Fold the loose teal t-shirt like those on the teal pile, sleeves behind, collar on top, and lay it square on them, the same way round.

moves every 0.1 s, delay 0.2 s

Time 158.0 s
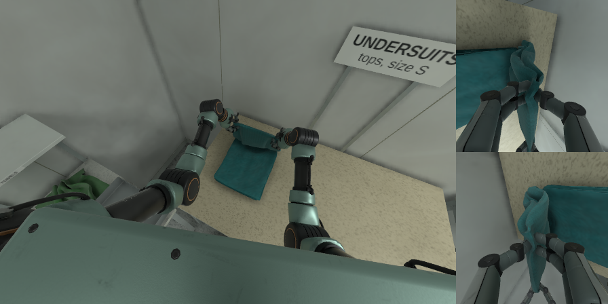C558 R559656367490579560462553424001t500492642i512510645m488511645e554625254 L511656390545580540536443574001t500508643i512491645m488490645e466612289 E509557

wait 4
R500497498 L500497499
R500495498 L500495498499500500500
R500492498499499500500 L499491498
R499488498 L498488498498500500500
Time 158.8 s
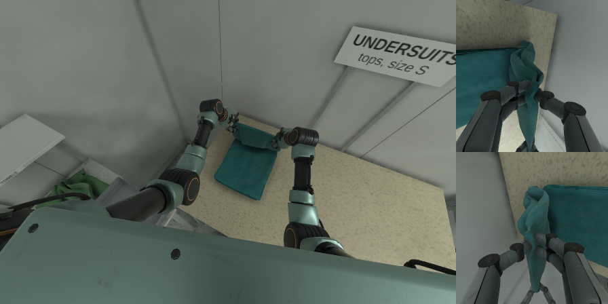C558 R559655367490579560462553424001t500492642i512510645m488511645e554625254 L511655390545580539536443574001t500508643i512491645m488490645e466612289 E509557

R499486497 L498486497498500500500
R498485496 L498485496498500500500
R498485495499499500500 L498484495498500500500
R498485494 L497484494497501501500
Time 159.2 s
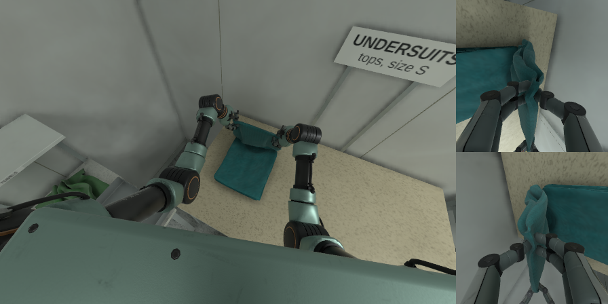C558 R558650366490580559462552423001t500492642i512510645m488511645e553625255 L510650389545581537537446575001t500508643i512491645m488490645e466611290 E509557

R497486493500499501500 L497485493
R496487492500499502500 L496487492498501500500
R496488491 L496489491498501499500
R497490492499499501500 L496490492498500499500
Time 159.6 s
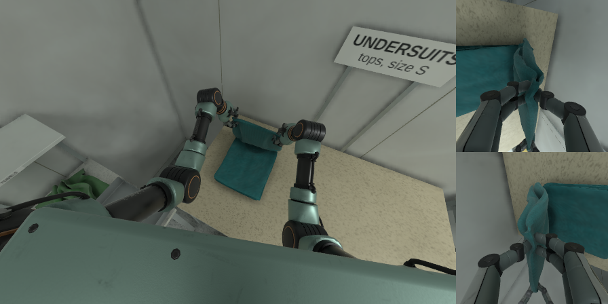C558 R557644363487580558463551422001t500492642i512510645m488511645e553625255 L509644386544583534538449577001t500508643i512491645m488490645e466611290 E509557

R497493494 L497492494
R498494496 L498494496
hold
hold
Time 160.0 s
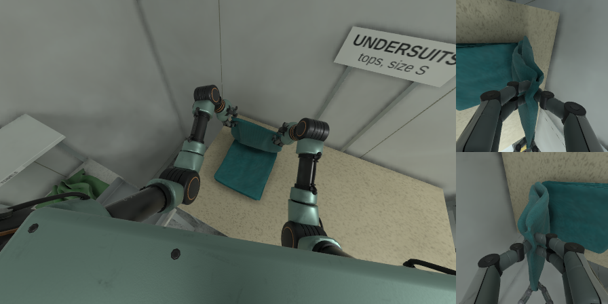C558 R556642361487581558463550422001t500492642i512510645m488511645e552625255 L508642384545583533537449578001t500508643i512491645m488490645e466612289 E509557

hold
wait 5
R499500497500500501500 L499500498
R499501496 L498501497
R498502495 L497502495
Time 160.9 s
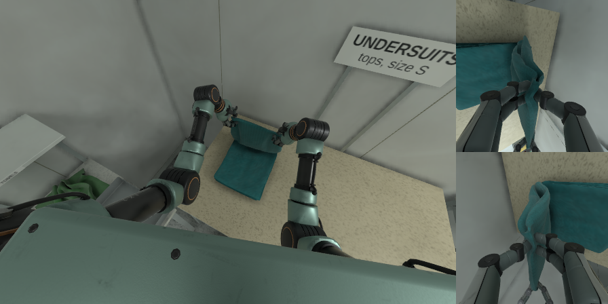C558 R556642361486581558463550422001t500492642i512510645m488511645e552625254 L508642384545583532538449578001t500508643i512491645m488490645e466612289 E509557

R498502494500499501500 L497502493499501499500
R497503492 L496504492
R496505491499500502500 L495505491
R495508489499500502500 L495507489
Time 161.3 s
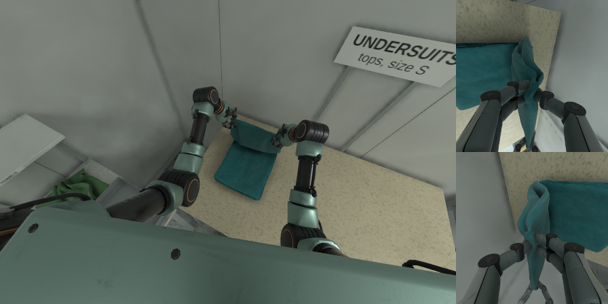C558 R556643360485581557462549421001t500492642i512510645m488511645e552626252 L507643383546583531538450578001t500508642i512491645m488490645e465613288 E509557

R495509488499499503500 L495509488500500499500
R494510486499499503500 L494510487499501499500
R494511485499499503500 L493511485499501499500
R493512485498499503500 L492512484
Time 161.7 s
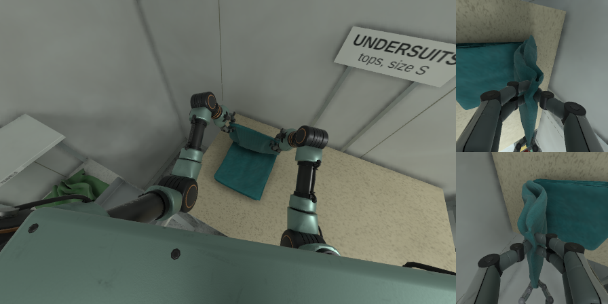C558 R554647355481581556461546420001t500492642i512510645m488511645e551627248 L505647378546583531538450578001t500508642i512491645m488490645e463617283 E509557

R493512485498500503500 L492512485499501499500
R492513484498500504500 L492513485
R493513485499499504500 L492514485
R494513486499500503500 L493513485500499500500
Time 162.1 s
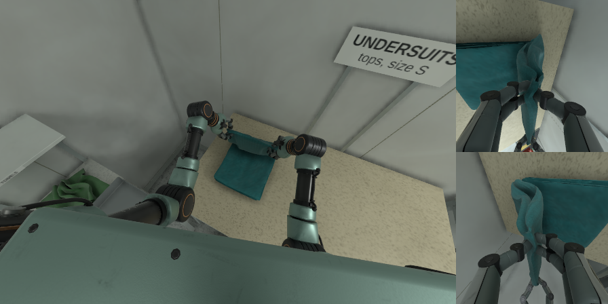C558 R550654348477581553459542419001t500492642i512510645m488511645e550628242 L502654372548583529538451578001t500508642i512491645m488490645e461621277 E509557

R494514485498500503500 L493513485500499501500
R493514485498500503500 L493514485500499502500
R494515485498500503500 L494514486
R494515486498500503500 L494514486500499501500
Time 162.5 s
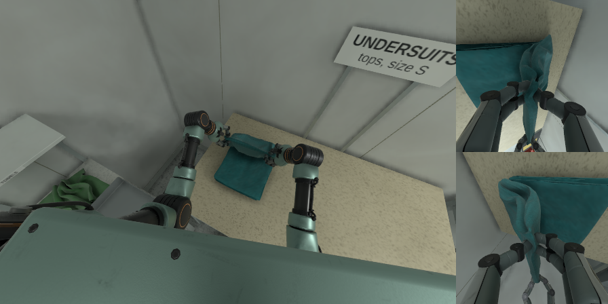C558 R548659343473582551458538418001t500492642i512510645m488511645e549629236 L499659367547583529538451578001t500508642i512491645m488490645e459624271 E509557

R494515486498500503500 L493515486500499502500
R494515487498500503500 L494515487
R494515487498501503500m500480490 L494515487499499502500
R494515487498501502500 L494515487
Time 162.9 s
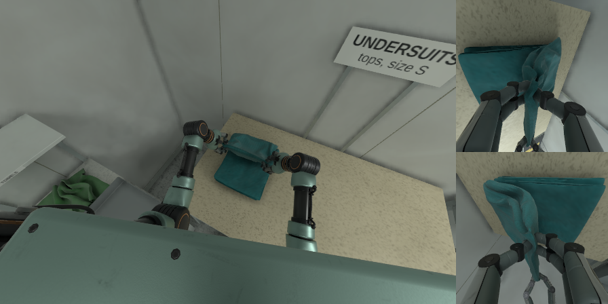C558 R545666338470582549456534417001t500492642i512510645m488511645e549630231 L497666361544585530538452579001t500508642i512491645m488490645e458626264 E509557

R494515487498501502500 L494516487500499502500
R495516487498501502500 L494516487
R495516488498501503500 L494516487500499502500
R495516488498501503500 L494516488500499502500
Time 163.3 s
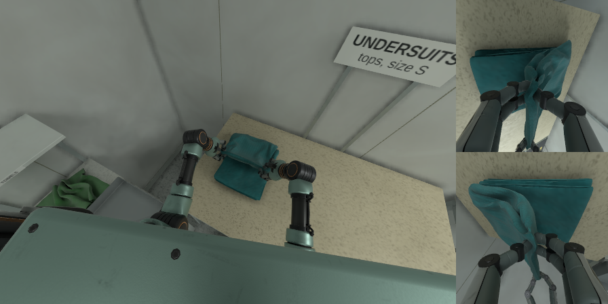C558 R542673333468582547454530416001t500492642i512510645m488511645e548629226 L494673356542586530539454580001t500508642i512491645m488490645e458628259 E509557

R495517488498501502500 L495517489500499502500
R495517489498501502500 L495517489500499502500
R495517489497501502500 L495517489500499502500
R496517489497501502500 L495517489500499502500
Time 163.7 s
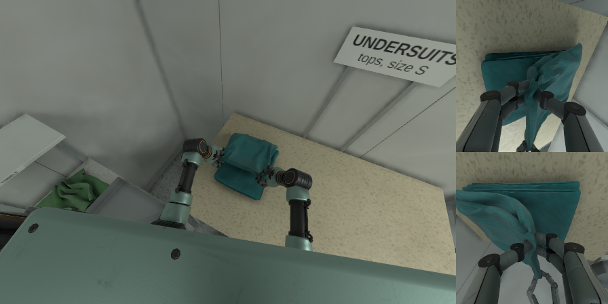C558 R540682328465582545451525416001t500493642i512510645m488511645e548629223 L492681351538587531539455580001t500508642i512491645m488490645e457629254 E509557

R496516490 L496516490500499502500
R496515491498501501500 L496515491
R496514492498501501500 L497514492500499501500
R497512494498501501500 L497512494500499502500
